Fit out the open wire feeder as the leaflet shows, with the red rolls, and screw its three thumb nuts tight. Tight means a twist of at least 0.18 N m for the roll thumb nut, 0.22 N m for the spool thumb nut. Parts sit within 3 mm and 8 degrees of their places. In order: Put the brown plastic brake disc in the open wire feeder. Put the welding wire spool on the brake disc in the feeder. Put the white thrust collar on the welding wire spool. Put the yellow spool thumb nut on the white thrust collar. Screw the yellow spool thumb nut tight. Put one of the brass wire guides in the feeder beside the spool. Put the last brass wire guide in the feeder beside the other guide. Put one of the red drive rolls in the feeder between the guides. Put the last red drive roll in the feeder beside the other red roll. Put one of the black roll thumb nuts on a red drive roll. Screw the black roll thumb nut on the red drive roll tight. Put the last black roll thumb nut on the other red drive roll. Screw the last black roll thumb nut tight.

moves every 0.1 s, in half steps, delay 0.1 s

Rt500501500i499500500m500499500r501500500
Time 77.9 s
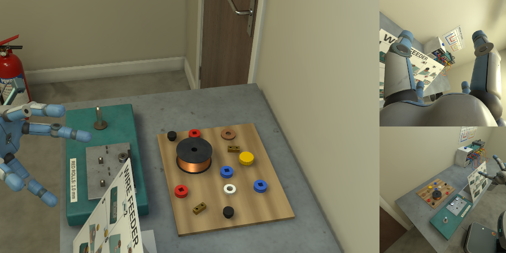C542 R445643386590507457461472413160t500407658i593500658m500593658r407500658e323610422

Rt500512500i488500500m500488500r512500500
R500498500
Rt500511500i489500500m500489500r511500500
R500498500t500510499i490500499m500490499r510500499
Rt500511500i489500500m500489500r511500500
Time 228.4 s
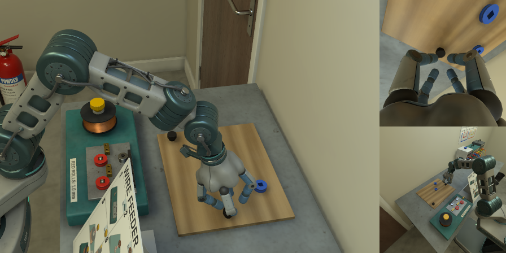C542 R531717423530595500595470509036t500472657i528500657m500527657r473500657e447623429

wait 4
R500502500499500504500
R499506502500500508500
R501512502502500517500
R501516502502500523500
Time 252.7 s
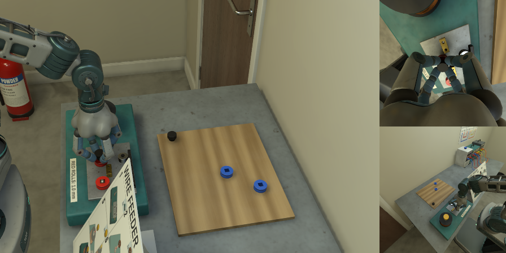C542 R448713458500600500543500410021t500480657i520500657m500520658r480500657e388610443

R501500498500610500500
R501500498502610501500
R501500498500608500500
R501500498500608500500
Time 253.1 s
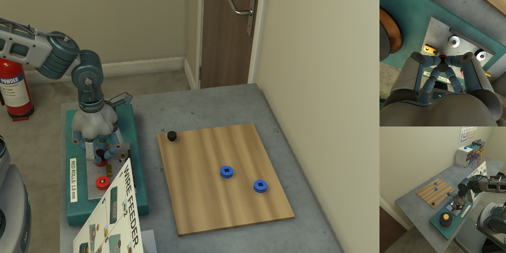C542 R448713458500600500466500406021t500480657i520500657m500520658r480500657e388610443

R501500498500608500500
R501500498500602500500
R501500498500566500500
hold
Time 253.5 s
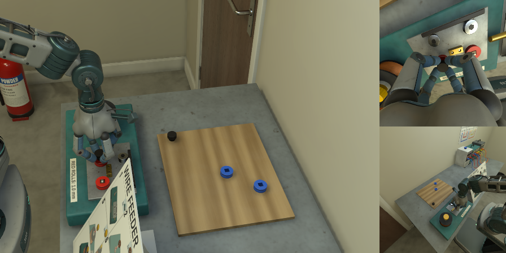C542 R448713458500600500412500453021t500480657i520500657m500520658r480500657e388610443

hold
hold
R501500498500502500500t500505498i492500496m500491496r509500496
Rt500499500i499500500m500499500r499500500
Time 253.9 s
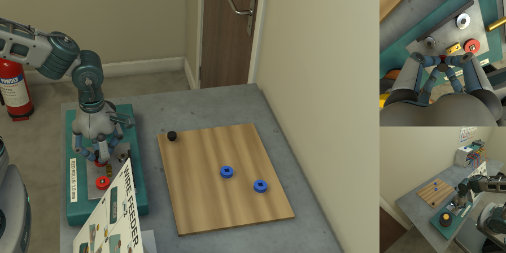C542 R448713458500600500409500458021t500480657i520500657m500520658r480500657e388610443

R501500498500498500500t500498500i502500500m500502500r498500500
R500500500500486500500t500496500i504500500m500504500r496500500
R500500500500452500500t500496500i504500500m500504500r497500500
R500500500500414500500
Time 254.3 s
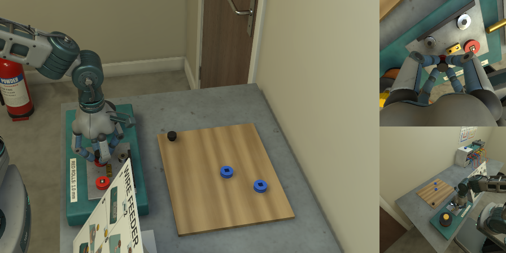C542 R448713458500600500416500445029t500476657i523500657m500524658r476500658e389610443

R500500500500396500500i503500500m500503500r498500500
R500500500500392500500e495502503
R500500500500392500500t500499500
R498500499500392500500r499500500
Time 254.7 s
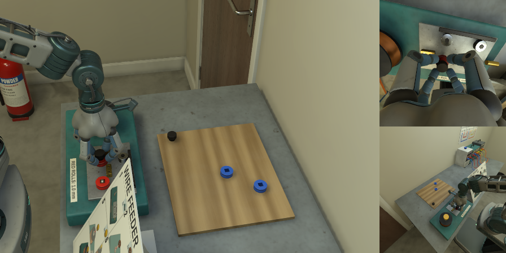C542 R448713458500600500478500402033t500474657i526500657m500526658r474500658e388610443

R502500499500392500500
R500500500500392500500
R500498500500392500500
R500500500500392500500
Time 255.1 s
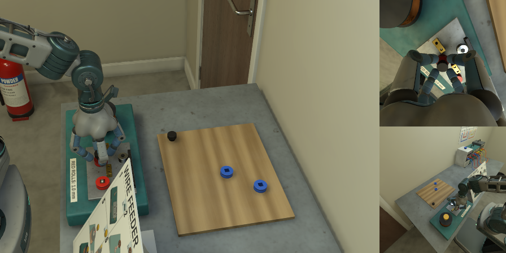C542 R448713458500600500554500416034t500474657i526500657m500527658r474500658e388610443

R501500498500392500500
R500500500500392500500
R500500500500392500500
R500500500499392502500e503500505
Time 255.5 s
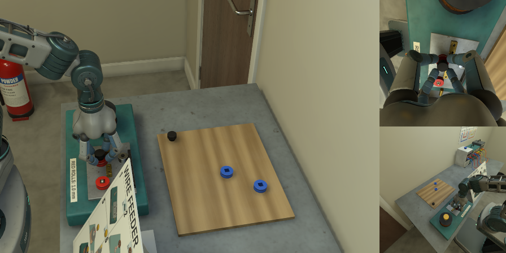C542 R448713458500600500599500488034t500474657i526500657m500527658r474500658e388610442

R500500500499392502500
R498500499500392500500
R502500499500392500500
R502500501500392500500
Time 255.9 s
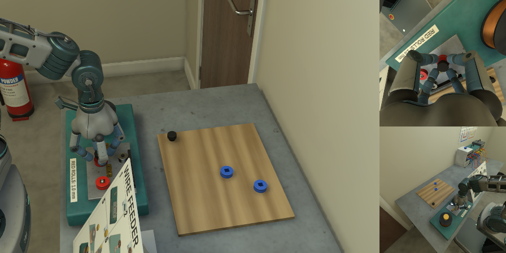C542 R448713458499600500584500554034t500474657i526500657m500527658r474500658e389610442

R500500500500392500500
R500500500500392500500
R500500500500392500500
R500500500500392500500
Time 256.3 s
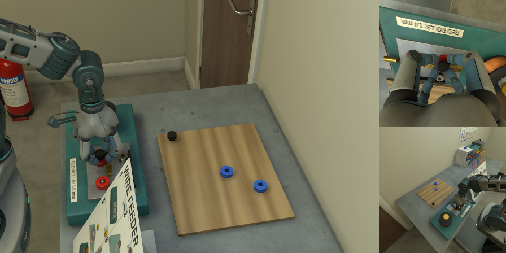C542 R448713458499600500521500598034t500474657i526500657m500527658r474500658e389610442

R500500500500392500500
R500500500500392500500e497500503
R500500500501392498500
R498500499501392498500
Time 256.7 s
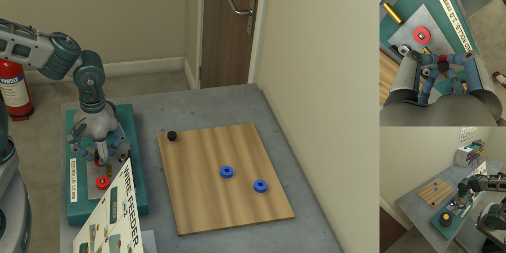C542 R448713458500600500446500584034t500474657i526500657m500527658r474500658e389610442

R501498498498392499500
R501500498498392499500t500504500i495500500m500494499r506500499
R500500500500392500500r506500499
R500500500500400500500t500504500m500494500r505500500
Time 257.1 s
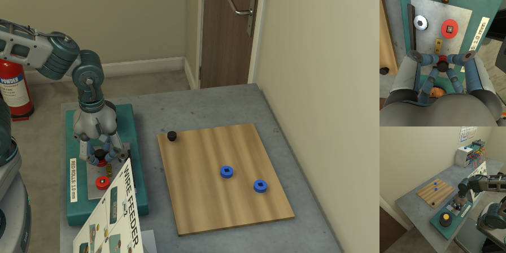C542 R448713458500600500402500521028t500476657i523500657m500523657r477500657e389610440

R500500500500436500500t500504500i495500500m500495500r501500500
R500500500500482500500t500504500i495500500m500501500r499500500
R500500500500540500500t500504500i501500500m500501499
R500500500500584500500t500503498i494500497m500493497r507500497
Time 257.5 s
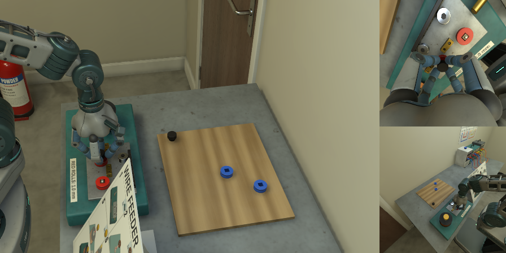C542 R448713458500600500400500505024t500480658i521500658m500523658r477500658e389610440

R498500499500606500500t500505497i489500494m500485494r513500495
R498500499500610500500t500509495i482500491m500479491r518500492
R500500500500610500500m500482491
R500500500500608500500i484500492
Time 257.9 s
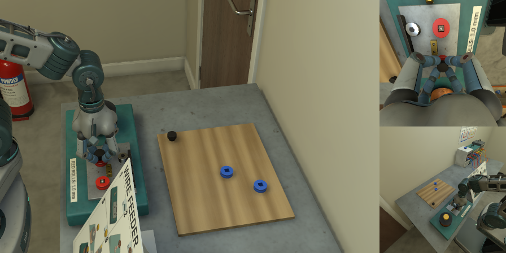C542 R448713458500600500432500574021t500480657i520500657m500520657r480500657e389610441

R500500500500608500500r515500493
R500500500500608500500m500483492
R500500500500608500500
R500500500500608500500
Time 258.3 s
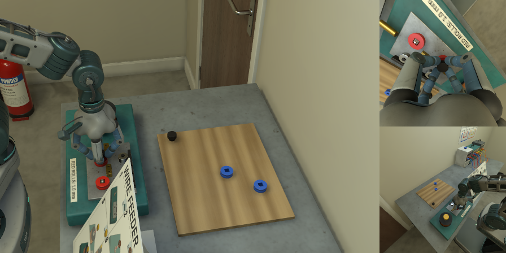C542 R448713458500600500504500600021t500480657i520500657m500520657r480500657e389610441

R502500501500610500500
R502500501500610500500
R502500499500608500500
R502500499500608500500
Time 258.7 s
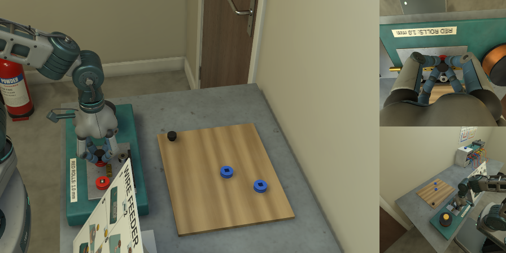C542 R448713458499600500580500560021t500480657i520500657m500520657r480500657e389610442

R502500499500608500500
R501500498501610498500
R501500498501610498500
R501500498500608500500
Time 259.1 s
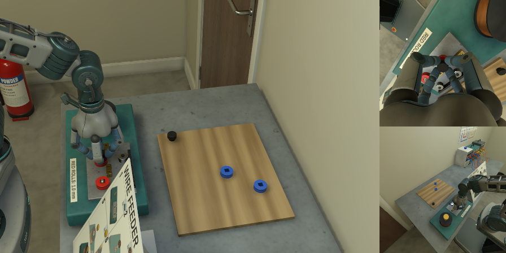C542 R448713458500600500599500485021t500480657i520500657m500520657r480500657e388610442

R502500499500608500500
R501500498500610500500
R501500498500610500500
R501500498502608501500
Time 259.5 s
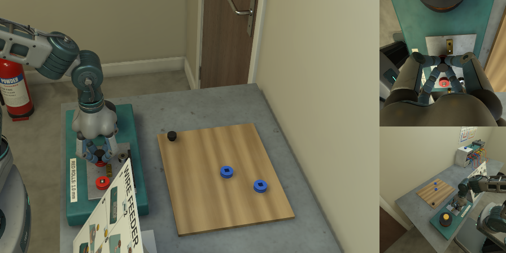C542 R448713458500600500567500426021t500480657i520500657m500520657r480500657e389610443

R501500498500608500500i484501492m501483492
R501500498500610500500i484501492m501483492
R501500498500610500500i484501492m501483492
R501500498501608498500i484501492m501483492r515501493
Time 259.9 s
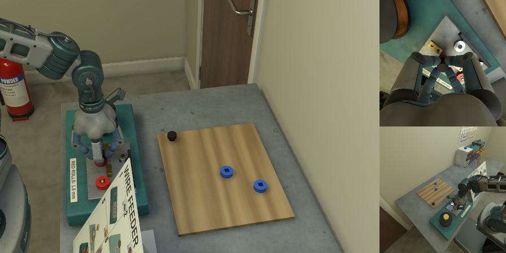C542 R448713458500600500494500400021t500480657i520500657m500520657r480500657e389610443

R501500498501608498500i484501492m501483492r515501493
R501500498500608500500i484501492m502483492
R501500498500610500500i484501492m502483492r515501493
R501500498500602500500i484501492m502483492r516501493
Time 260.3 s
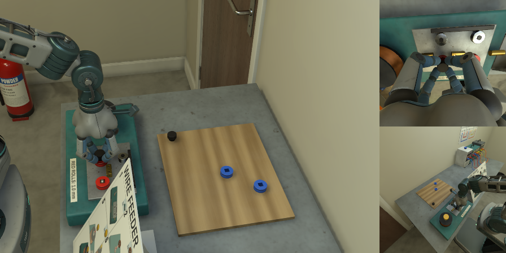C542 R448713458500600500425500434021t500480657i520500657m500520657r480500657e389610443

R501500498500564500500i484501492m502483492r516501493
R500500500500524500500i484501492m502483491r516501492
Ri484501492m502483491r516501492
Ri484501492m502483492r516501492
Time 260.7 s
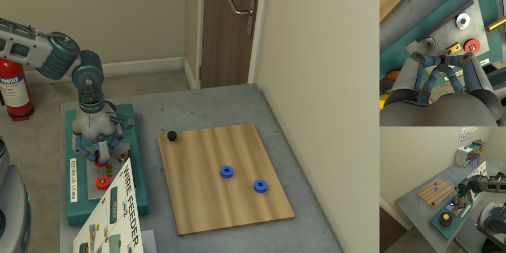C542 R448713458500600500409500458021t500480657i520500657m500520657r480500657e389610443

R501500498500500500500i484501492m502483492r516501492
Rt500505498i492501497m501491497r508500497
R500500500500502500500t500499500i501500500m500500499r501500500
Rt500498500i502500500m500502500r498500500
R500500500500496500500t500496500i504500500m500504500r496500500
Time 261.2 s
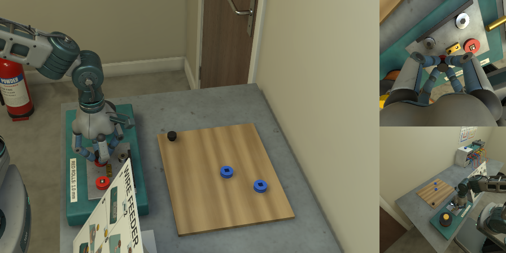C542 R448713458500600500409500459024t500479657i522500657m500522658r478500658e389610443

R500500500500470500500
R500500500500432500500
R501500498500404500500t500498500i502500500m500502500r498500500e495502503
R501500498500392500500i502500500
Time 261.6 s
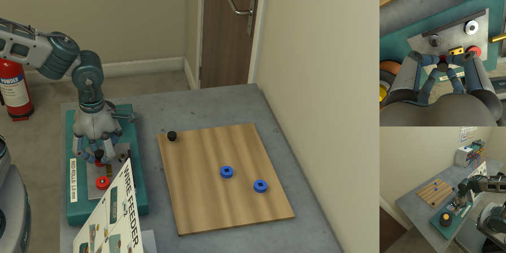C542 R448713458500600500434500425030t500476657i524500657m500525658r475500657e388610443

R498500499500390500500t500498501i502500500
R502500501500392500500r499500500
R502500501500392500500
R498500499500392500500
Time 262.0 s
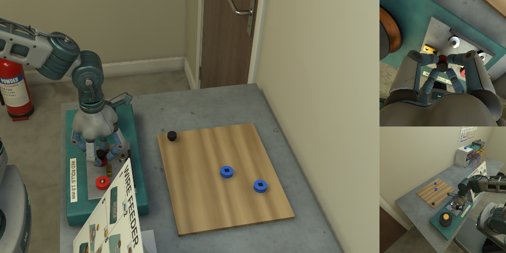C542 R448713458500600500507500400033t500474658i526500657m500526658r474500657e388610443

R500500500500392500500
R502500501500392500500
R500500500500392500500
R499500498500392500500
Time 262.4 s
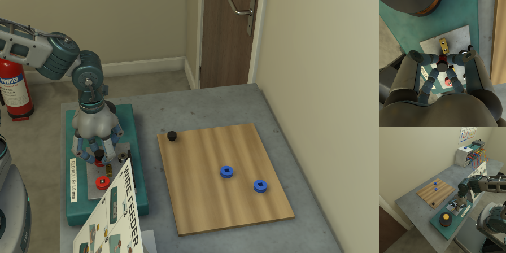C542 R448713458500600500576500434033t500474658i526500657m500526658r474500657e389610443

R501500498500392500500
R500500500500392500500e501500504
R500500500499392502500
R498498499498392499500
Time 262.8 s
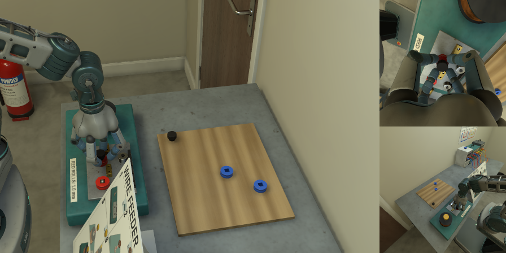C542 R448713458500600501600500507033t500474658i526500657m500526658r474500657e389610443

R502500501500392500500
R500500500500392500500
R500500500500392500500
R500500500498392499500
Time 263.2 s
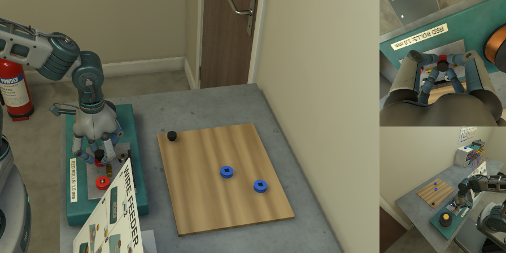C542 R448713458500600501565500576033t500474658i526500657m500526658r474500657e389610442

R500500500498392499500
R500500500500392500500
R500500500500392500500e499502502
R500500500500392500500
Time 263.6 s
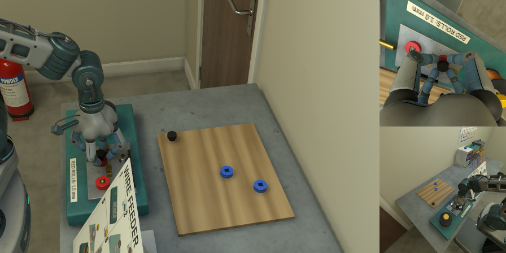C542 R448713458500600500493500600033t500474658i526500657m500526658r474500657e389610442

R498500499498392499500
R501500498498392499500
R501500498500392500500
R500498500500390500500
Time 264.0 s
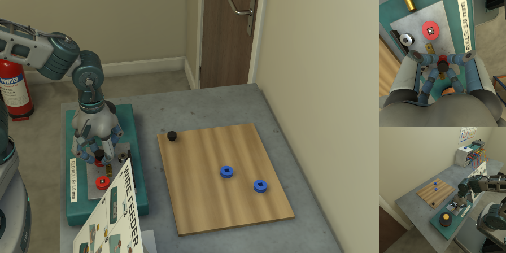C542 R448713458500600500424500565033t500474658i526500657m500526658r474500657e389610441

R500500500500392500500t500506500i495500500m500494500r505500500
R500500500500392500500e500500500
R500500500500416500500t500506500r505500500
R500500500500458500500t500506499i495500500m500499499r505500500
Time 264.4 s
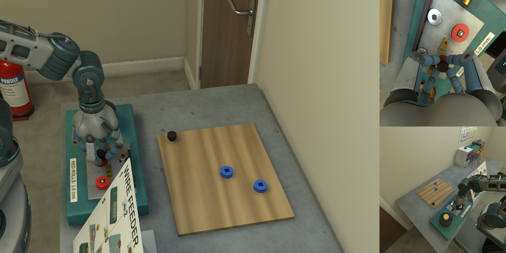C542 R448713458500600500400500498025t500478658i522500657m500522658r478500658e389610440

R500500500500512500500t500501499i495500500m500500499r505500500
R500500500500566500500t500502499i499500499m500497499r502500499
R500500500500602500500t500508496i490500494m500486494r511500494
R500500500500614500500t500515493i480500489m500476489r521500489
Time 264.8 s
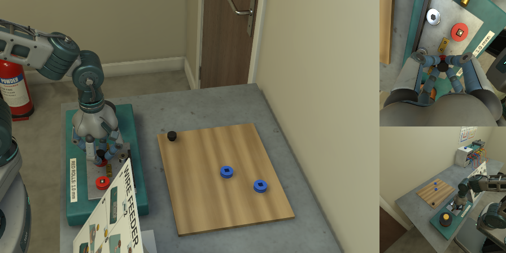C542 R448713458500600500406500534023t500479658i521500658m500521658r479500658e389610441

R500500500500614500500t500519490i473500484m500471484r527500484
R500498500500614500500i474500485m500472484
R500498500500614500500
R500498500500614500500
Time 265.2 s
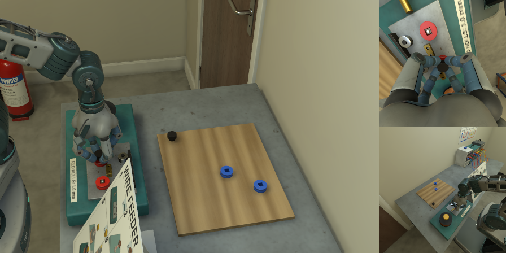C542 R448714458500600500461500592020t500481657i520500657m500520657r480500657e389610441

R500498500500614500500
R500498500500614500500
R500498500500612500500
R500498500500612500500
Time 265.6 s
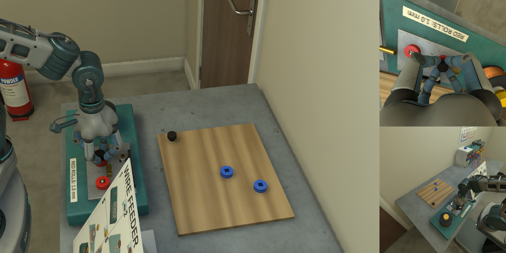C542 R448714458500600500541500591020t500481657i520500657m500520657r480500657e389610442

R502498501500614500500
R502498501500614500500
R502498501500614500500
R502498501502614501500
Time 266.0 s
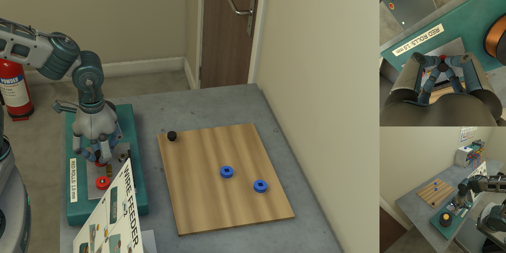C542 R448714458500600500595501532020t500481657i520500657m500520657r480500657e389610442

R502498499502614499500
R502498499501614498500
R502498501500614500500
R502498499500614500500
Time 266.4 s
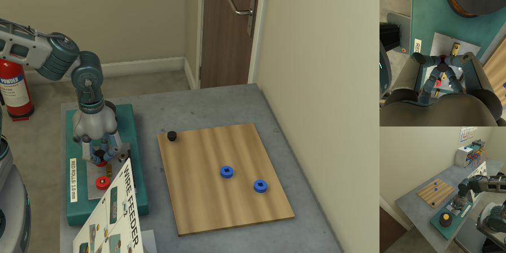C542 R448714458500600500588500452020t500481657i520500657m500520657r480500657e389610443

R502498499500614500500
R501496498500614500500
R501496498501614498500
R501498498501614498500
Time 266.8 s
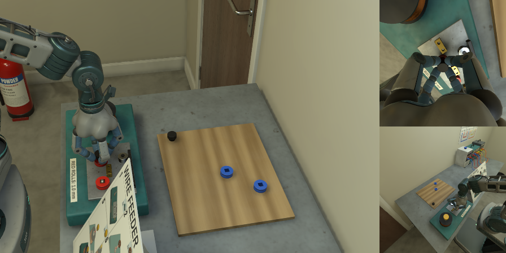C542 R448714458500600500524500403020t500481657i520500657m500520657r480500657e389610443

R501498498500600500500
R501496498500578500500
R501496498500556500500
R501498498501540498500
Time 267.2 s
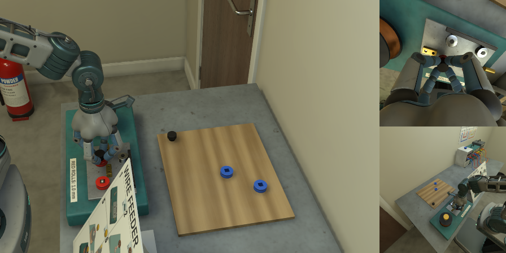C542 R448714458500600500467500406020t500481657i520500657m500520657r480500657e389610443

R501498498500530500500
R501496498500522500500
R501496498500514500500
hold
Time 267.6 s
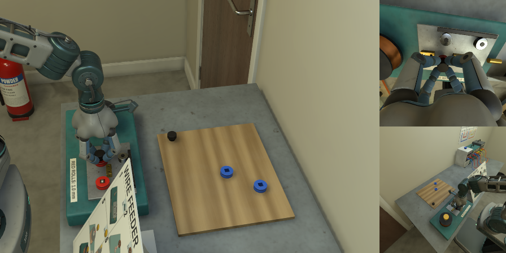C542 R448714458500600500453500412020t500481657i520500657m500520657r480500657e389610443

hold
Rt500513493i480500489m500479489r520500489
R501496498500500500500t500505498i493500497m500493497r507500497
Rt500499500i501500500m500501500r499500500
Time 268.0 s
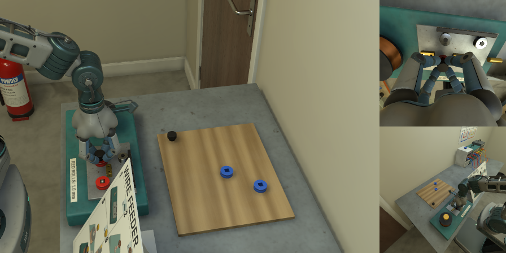C542 R448714458500600500453500412021t500480657i520500657m500520658r480500657e389610443

Rt500497500i503500500m500503500r497500500
R501498498t500495500i505500500m500505500r495500500
Rt500495500i506500500m500505500r495500500
Rt500496500i504500501m500504500
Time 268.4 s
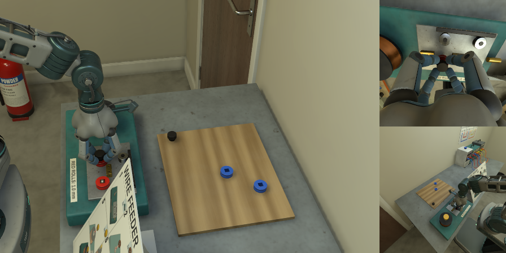C542 R448713458500600500453500412032t500474658i526500657m500526658r474500658e389610443

Rt500498500i502500500m500502500r498500500
hold
hold
R500488500
R500476500
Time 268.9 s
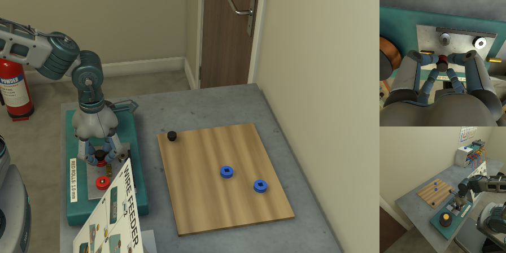C542 R448713458500600500453500412034t500473658i526500657m500527658r473500658e388610443

R503468503501494498500
R507470506501488496500
R512474509502478494500
R518480511502470492500
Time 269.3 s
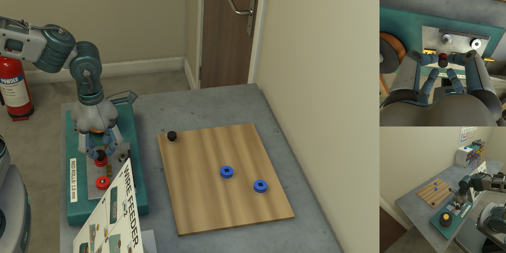C542 R449706459503600501461502408034t500473658i526500657m500527658r473500658e385610442

R521486514503466490500
R523490516501466490500
R523494516501466488500
R523498516500466484500t500499500i501500500m500501500r499500500
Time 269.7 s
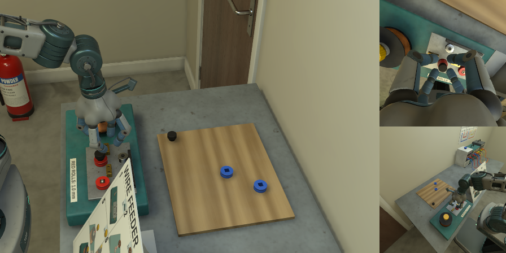C542 R454704462510599503485505401034t500473658i527500657m500527658r473500658e384610442

R523500516501466482500e488502505
R521500516501466482500
R521500516499466479500i501500500
R523502514499468479500
